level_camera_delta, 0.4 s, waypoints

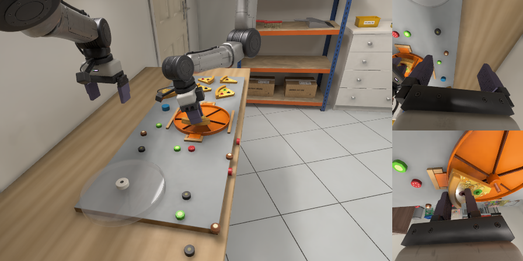R -25 413 722, 26 97 -2, 9 0 100, 30. L -272 297 670, 0 100 0, -95 0 30, 94. Base. Camera 495, -3 54 84, 100 6 0

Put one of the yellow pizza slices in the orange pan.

R499511500500502500489 L500500500 B500500500
